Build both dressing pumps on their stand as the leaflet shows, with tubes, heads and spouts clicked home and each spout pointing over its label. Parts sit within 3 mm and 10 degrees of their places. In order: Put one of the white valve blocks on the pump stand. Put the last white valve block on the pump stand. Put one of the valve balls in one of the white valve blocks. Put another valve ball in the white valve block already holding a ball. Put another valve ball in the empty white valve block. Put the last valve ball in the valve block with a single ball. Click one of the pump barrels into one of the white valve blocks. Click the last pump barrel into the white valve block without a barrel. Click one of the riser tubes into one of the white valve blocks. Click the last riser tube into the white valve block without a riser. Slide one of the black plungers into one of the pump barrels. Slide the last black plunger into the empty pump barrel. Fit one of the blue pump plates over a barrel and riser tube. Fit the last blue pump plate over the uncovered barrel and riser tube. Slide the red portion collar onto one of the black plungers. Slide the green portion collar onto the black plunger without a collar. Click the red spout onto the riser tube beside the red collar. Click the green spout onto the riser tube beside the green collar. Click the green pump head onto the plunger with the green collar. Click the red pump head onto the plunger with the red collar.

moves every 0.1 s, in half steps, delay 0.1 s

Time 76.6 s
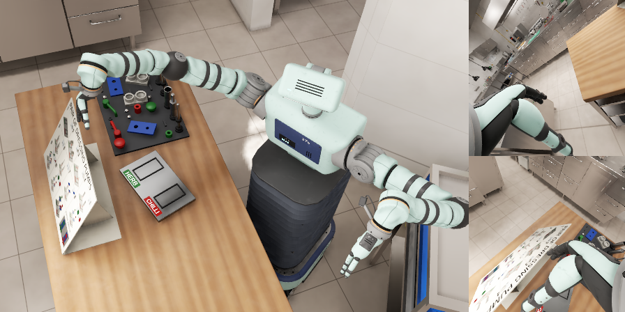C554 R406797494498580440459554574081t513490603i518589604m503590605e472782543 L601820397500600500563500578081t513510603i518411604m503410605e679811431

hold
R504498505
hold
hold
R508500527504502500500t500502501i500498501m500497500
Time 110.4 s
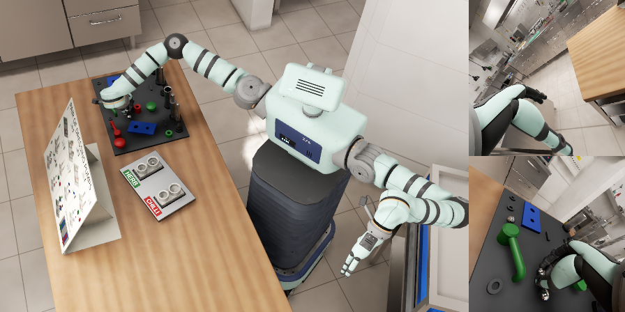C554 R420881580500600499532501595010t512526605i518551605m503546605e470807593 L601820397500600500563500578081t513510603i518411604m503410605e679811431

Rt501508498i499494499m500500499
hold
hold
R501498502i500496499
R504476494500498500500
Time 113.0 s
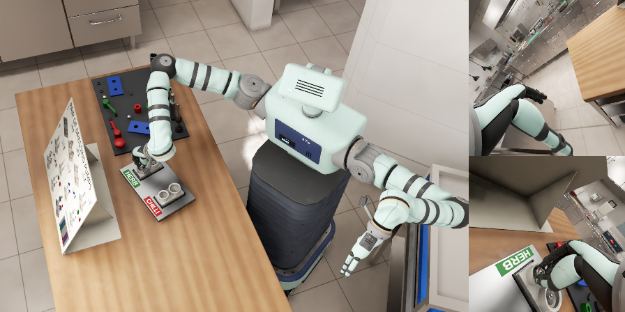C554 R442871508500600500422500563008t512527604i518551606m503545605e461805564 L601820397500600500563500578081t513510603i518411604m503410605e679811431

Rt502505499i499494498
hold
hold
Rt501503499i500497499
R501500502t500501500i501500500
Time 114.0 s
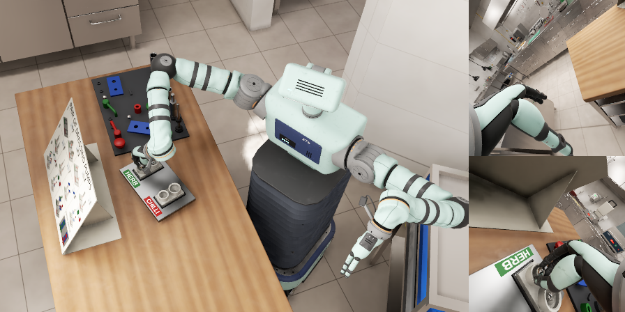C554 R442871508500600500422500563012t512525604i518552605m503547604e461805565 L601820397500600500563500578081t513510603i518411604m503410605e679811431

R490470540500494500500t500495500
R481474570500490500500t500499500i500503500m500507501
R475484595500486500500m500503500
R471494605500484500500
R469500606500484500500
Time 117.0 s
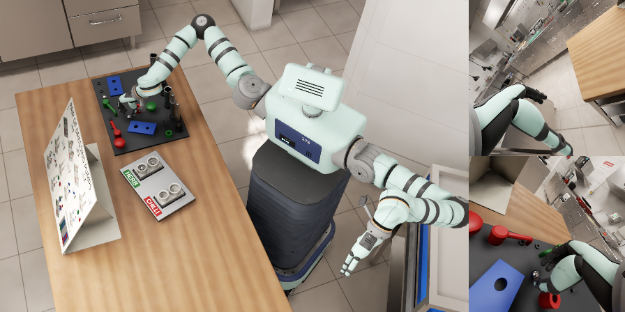C554 R423876573500600500405500533024t512521605i518557606m503557605e493804616 L601820397500600500563500578081t513510603i518411604m503410605e679811431

R502524499
R503518501
R503510501
R501504502
Rt501500500
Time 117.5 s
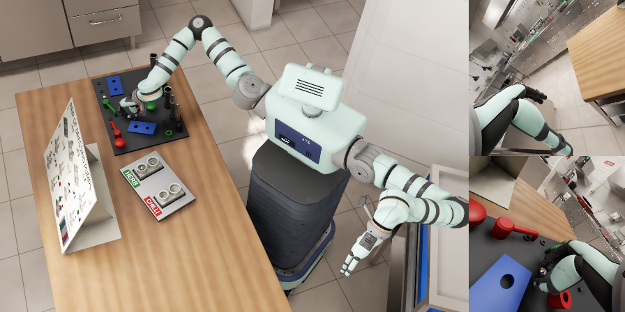C554 R423881573500600500405500533024t512521605i518557606m503557605e491804615 L601820397500600500563500578081t513510603i518411604m503410605e679811431

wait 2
Rt501503500i500496500m500497500
Rt500505500i500494500m500495500
R500502500
Rt500505500i500493499m500495500
Rt500504500i500493499m500495500
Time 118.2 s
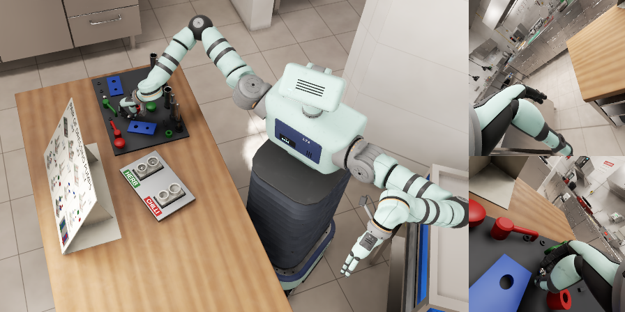C554 R422881573500600500405500533016t513525605i518555606m503553605e491804615 L601820397500600500563500578081t513510603i518411604m503410605e679811431

Rt500504500i500493500m500495500
Rt500499500i500499500m500495500
Rm500494500
Rt501504499i499495499m500499500
Rt501508498i499493498m501500499
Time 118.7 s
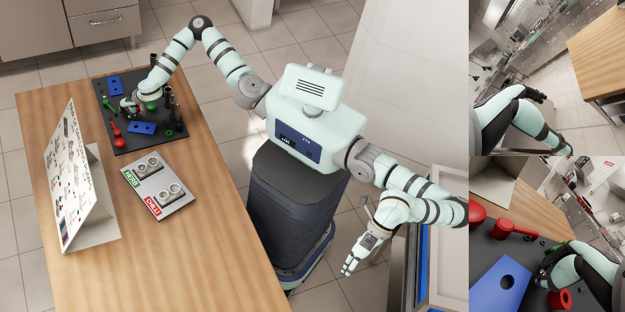C554 R423881573500600500405500533011t512526605i518551606m503547606e490804615 L601820397500600500563500578081t513510603i518411604m503410605e679811431

Rt501509498
hold
Rm500498499
hold
hold
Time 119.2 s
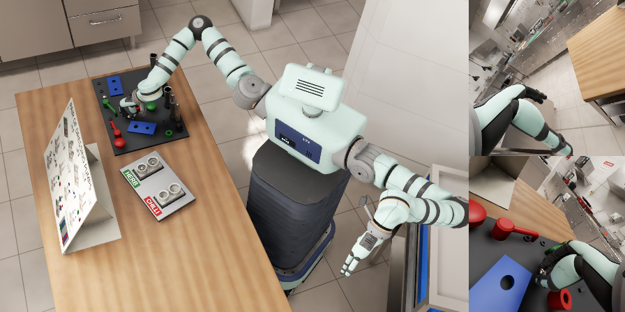C554 R422881573500600500405500532010t512527605i518550606m504548605e490804615 L601820397500600500563500578081t513510603i518411604m503410605e679811431

hold
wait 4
R503498501
R501476497
R495450485
R482438451500504500500e474500481
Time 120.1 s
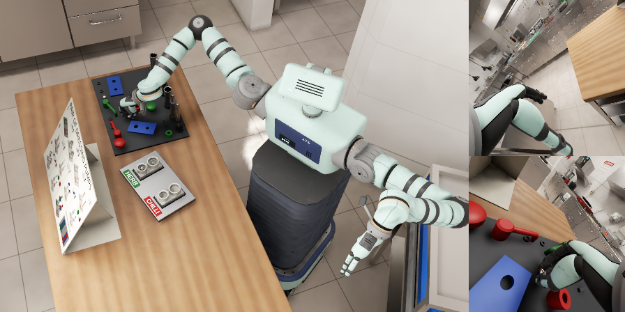C554 R422880572500600500405500532009t512527605i518550606m503548605e491804615 L601820397500600500563500578081t513510603i518411604m503410605e679811431

R470436415500508500500e444500455
R466446390500510500500e426496428
R470460377500510500500
R481468372500510500500
R494474371501510502500
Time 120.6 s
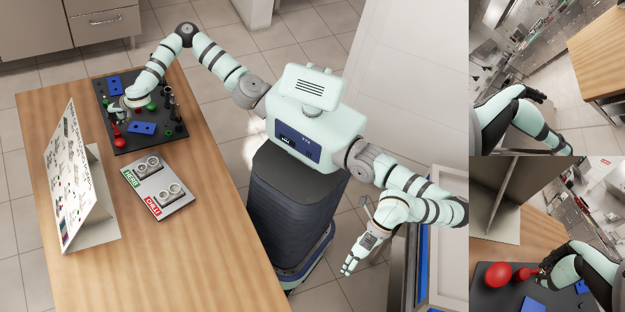C554 R415865549501600500408500539009t512527605i518550606m503548605e477803601 L601820397500600500563500578081t513510603i518411604m503410605e679811431

R510478372499512503500e446496391
R526482374498512501500e458492389
R546486378498512501500
R562492384500512500500
R579498394500512500500
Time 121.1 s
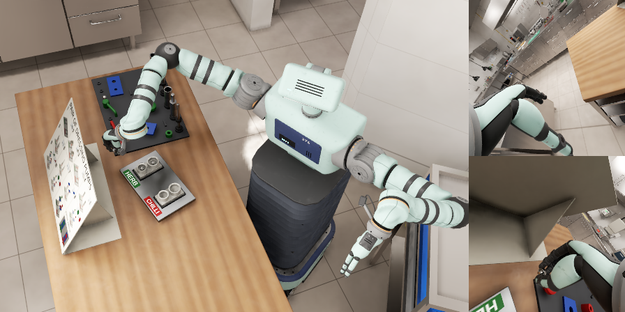C554 R418861517500600500412500548009t512527605i518550606m503548605e464802572 L601820397500600500563500578081t513510603i518411604m503410605e679811431

R592502408498512501500
R602506420498512501500
R610512428500512500500
R613520440499510498500
R606528452499508498500
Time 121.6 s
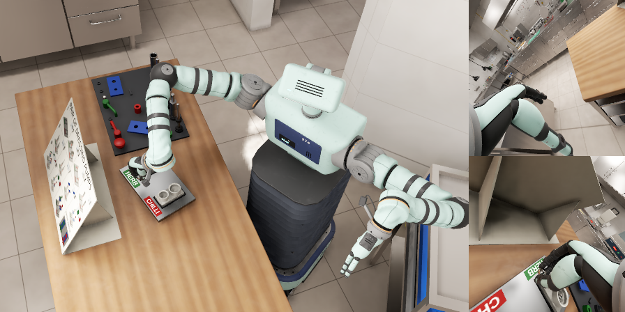C554 R445863488499600500419499559009t512527605i518550606m503548605e463800547 L601820397500600500563500578081t513510603i518411604m503410605e679811431

R576536470499506498500
R544538486
R519522498
R503506503
hold
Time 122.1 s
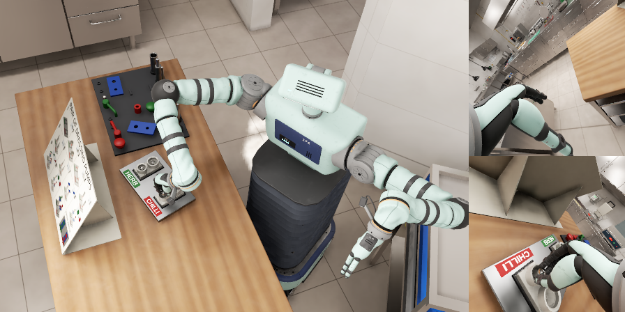C554 R462871480500600500422500563009t512527605i518550606m503548605e464805534 L601820397500600500563500578081t513510603i518411604m503410605e679811431

hold
hold
hold
hold
R497498503
hold
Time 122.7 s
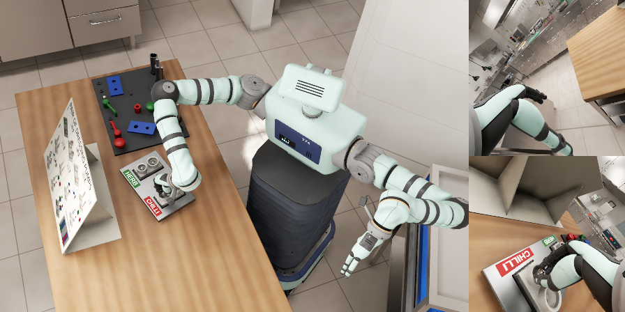C554 R462871480500600500422500563009t512527605i518550606m503548605e464805534 L601820397500600500563500578081t513510603i518411604m503410605e679811431

hold
hold
Rt500504499i500497499m500499499
R502498504t500501500i500499500m500499500
Rt500499500i500501500m500501500
R499498503t500498500i500502500m500502500
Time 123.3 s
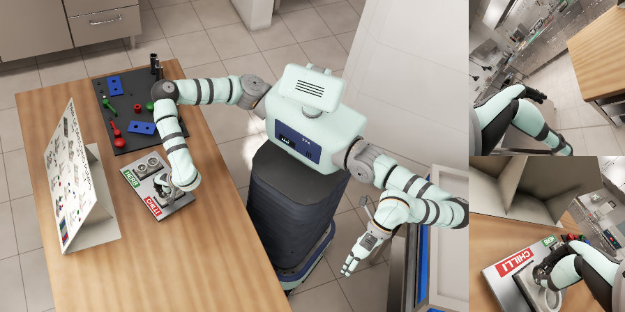C554 R462871480500600500422500562010t512526605i518551606m503548605e464805534 L601820397500600500563500578081t513510603i518411604m503410605e679811431

Rt500498500i500503500m500503500
R498496505502502499500t500497500i500503500m500503500
R492478517500504500500t500494500i500509500m500508500
R483460534500508500500t500496500
R463458569500516500500t501498500i500504500
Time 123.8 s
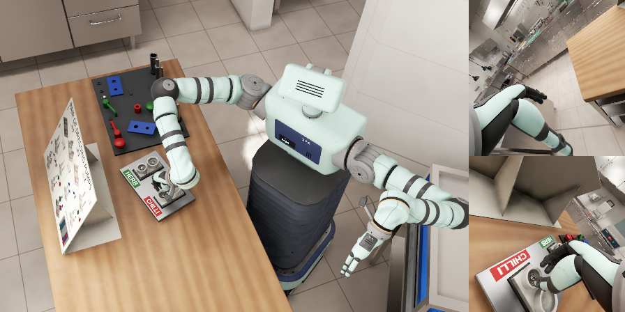C554 R461868482500600500423500564021t512521605i518556606m503554605e464804536 L601820397500600500563500578081t513510603i518411604m503410605e679811431

R446466599500524500500
R438476614500526500500i500499500
R434484616500528500500
R435490618502528499500
R437492617503528501500t500501500
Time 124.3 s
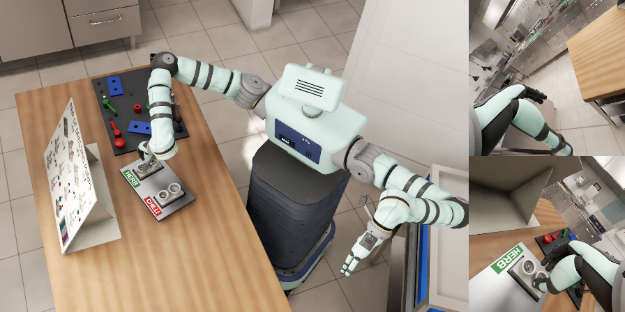C554 R445862509500600499440501580025t513520605i518558606m503557605e463799560 L601820397500600500563500578081t513510603i518411604m503410605e679811431

R434494616501528502500
R435496618501528502500
R436498619503528501500
R435500618503528501500
R434504616500528500500
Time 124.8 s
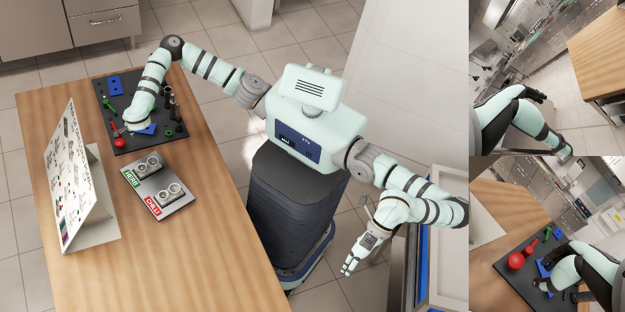C554 R430861538500600500460501592024t513521605i518558606m503557605e467800583 L601820397500600500563500578081t513510603i518411604m503410605e679811431

R433504618501528502500
R435506618503528501500
R437510617503528501500
R435512618501528502500
R435516618501528502500
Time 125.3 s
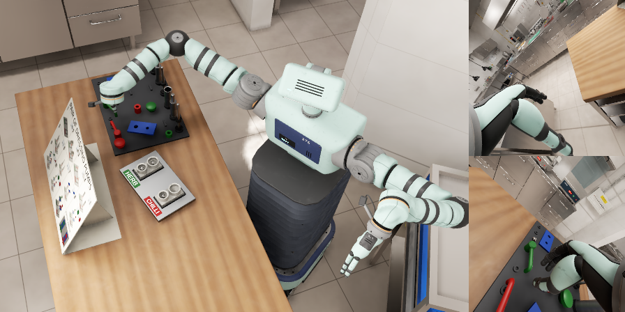C554 R410864572501600500488501599024t513521605i518558606m503557605e471803592 L601820397500600500563500578081t513510603i518411604m503410605e679811431

R439524611502526504500
R444530600502524504500
R462536570502516504500
R479538536501508502500
R491524515
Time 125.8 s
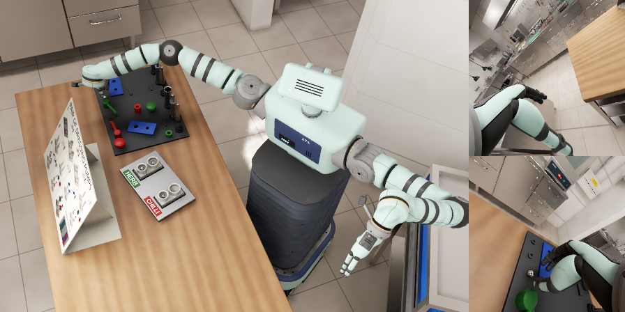C554 R397872596501600499509501600024t513521605i518558606m503557605e466809586 L601820397500600500563500578081t513510603i518411604m503410605e679811431

hold
hold
hold
hold
hold
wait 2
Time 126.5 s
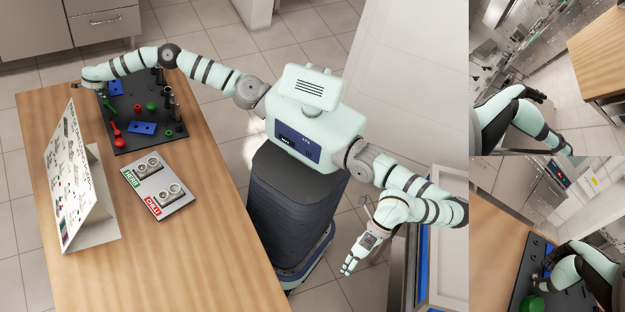C554 R395875598500600499510501600024t513521605i518558606m503557605e465811584 L601820397500600500563500578081t513510603i518411604m503410605e679811431

R504496500
R506496499
hold
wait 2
R503506501i500499500
R503516501
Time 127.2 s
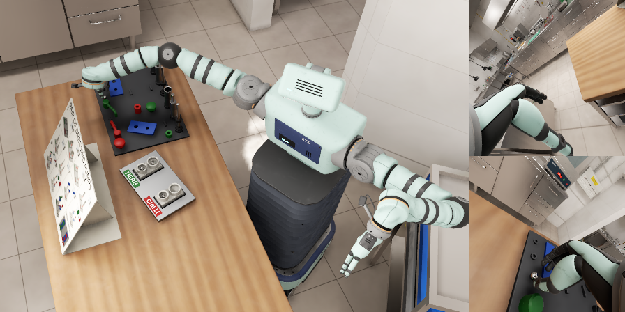C554 R396875598500600499510500600024t513521605i518558606m503557605e465811584 L601820397500600500563500578081t513510603i518411604m503410605e679811431

R500522500
R500522500
R503518501
R503510501
hold
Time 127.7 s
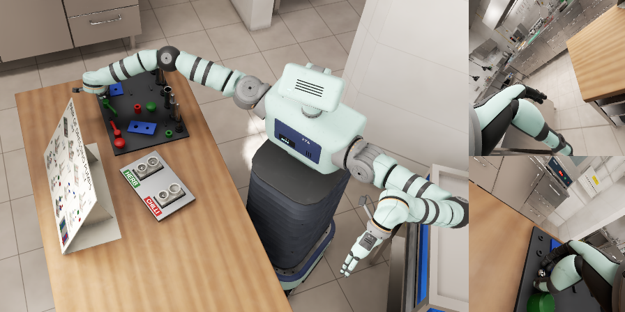C554 R395881598500600500510500600024t513521605i518557606m503557605e464813583 L601820397500600500563500578081t513510603i518411604m503410605e679811431

R502500499
Ri500500499
R502500499500500500500
Ri499499499
R503500501t500503500i500497500m500497500
Rt500505500m500495500
R502502499i500497501m500495500
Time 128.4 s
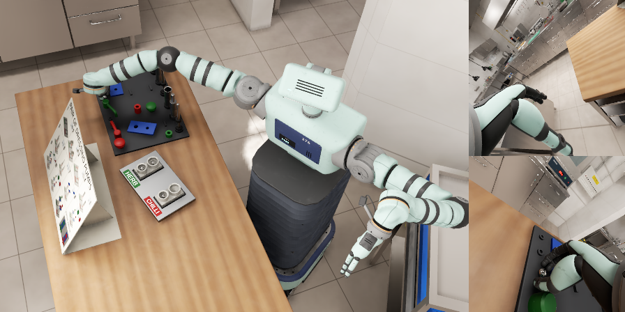C554 R396881598500600500510500600022t513522605i518556605m503557605e464814583 L601820397500600500563500578081t513510603i518411604m503410605e679811431

Rt499506500i500496501m500495500
Rt499507499i500495500m500495500
Ri500493500m500495500
Rt500502500i500493500m500495500
Rt500504499i500496499m500499499
